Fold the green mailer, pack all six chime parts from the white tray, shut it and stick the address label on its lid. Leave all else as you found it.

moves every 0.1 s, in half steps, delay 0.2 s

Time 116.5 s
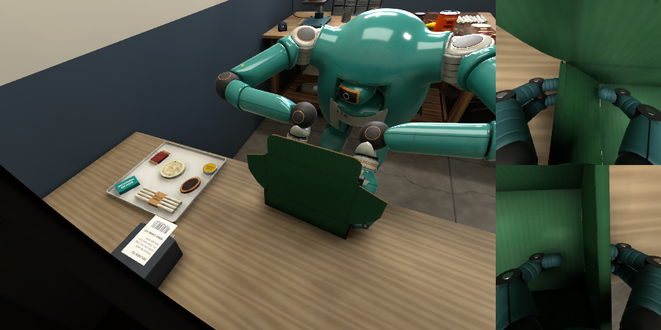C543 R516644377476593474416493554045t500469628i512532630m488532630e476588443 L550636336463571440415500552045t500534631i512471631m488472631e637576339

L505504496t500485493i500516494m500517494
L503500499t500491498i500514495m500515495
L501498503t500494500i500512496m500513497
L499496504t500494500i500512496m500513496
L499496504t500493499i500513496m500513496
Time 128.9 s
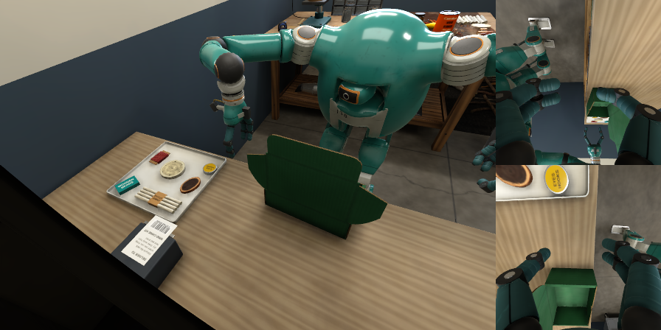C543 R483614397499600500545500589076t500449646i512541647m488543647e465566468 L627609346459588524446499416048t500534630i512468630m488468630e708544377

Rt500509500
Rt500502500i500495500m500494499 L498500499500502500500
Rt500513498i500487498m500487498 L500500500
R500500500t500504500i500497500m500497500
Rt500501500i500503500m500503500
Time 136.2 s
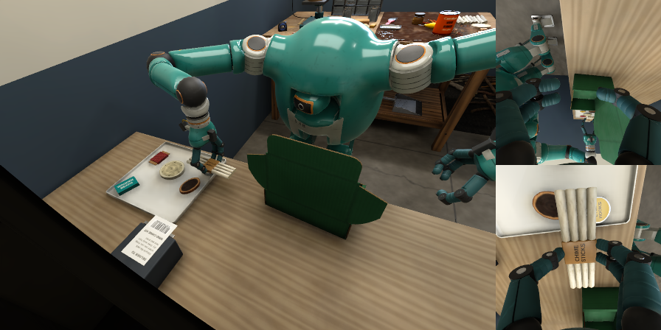C543 R463621386499600499552502585043t500472645i512532646m488532647e422569449 L599609340456586523453500412049t500534630i512468630m488468630e674543381

R619484522e531500417
R616492488503502499500e548502392
R611496453
R608498432
R607500426
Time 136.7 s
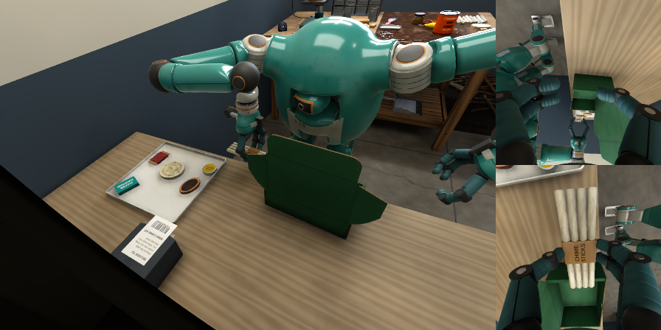C543 R495618389499600499554501584043t500472645i512532646m488532647e430569429 L599609340456587523453500412049t500534630i512468630m488468630e674543381

R606500428
R606500428
R607500426
R599500430
R561500457
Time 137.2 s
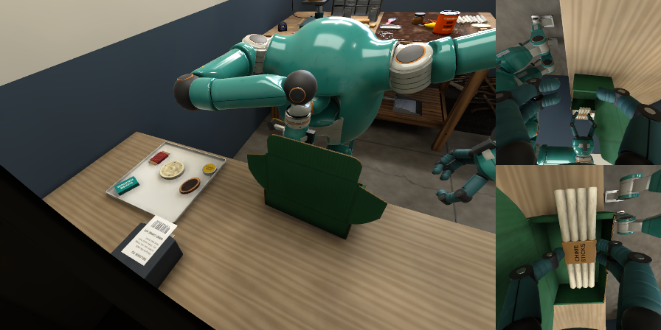C543 R525618369499600501554500584043t500472645i512532646m488532647e456571401 L599609340456587523453500412049t500534630i512468630m488468630e674543381

R520500485
hold
hold
R499528494498500499500
R501558488
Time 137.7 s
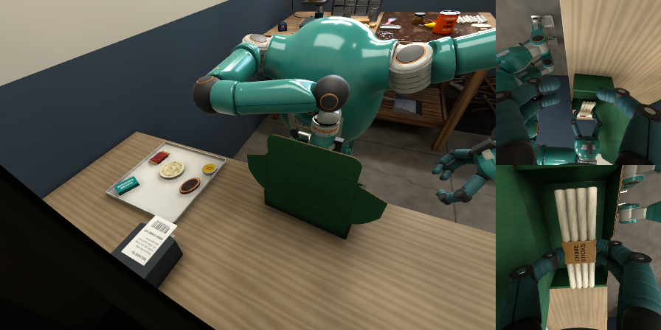C543 R536618361499600500554500584043t500472645i512532646m488532647e470570393 L599609340456587523453500412049t500534630i512468630m488468630e674543381

R501570488
R502566490
R503558492
R501548496
R499538497
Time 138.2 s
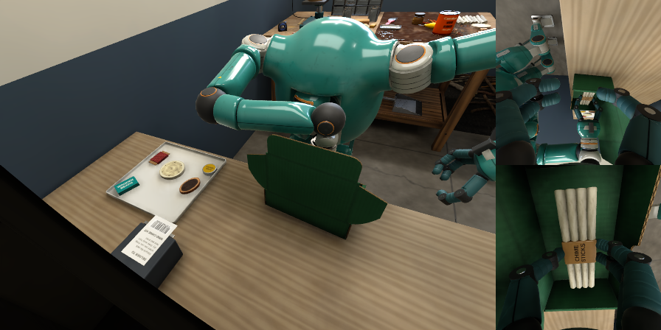C543 R537633359499600500554501584043t500472645i512532646m488532647e471578393 L599609340456587523453500412049t500534630i512468630m488468630e674543381

R501532498
R500518500
hold
hold
Rt500508499i500494499m500493499
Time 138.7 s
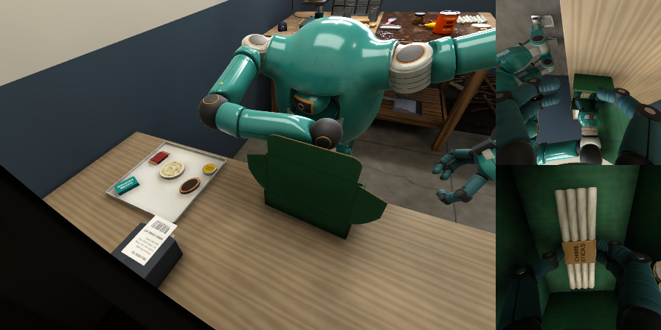C543 R537641358500600499554500584043t500472645i512532646m488532646e471583393 L599609340456587523453499412049t500534630i512468630m488468630e674543381

Rt500503500i500498500m500498500
Rt500499500i500501500m500501500
Rt500498500i500502500m500502500
Rt500497500i500504500m500504500
Rt500496500i500505500m500505500
Rt500492500i500507501m500507501
Rt500491500i500507501m500507501
Rt500491500i500508501m500507501
Ri500508501m500508501
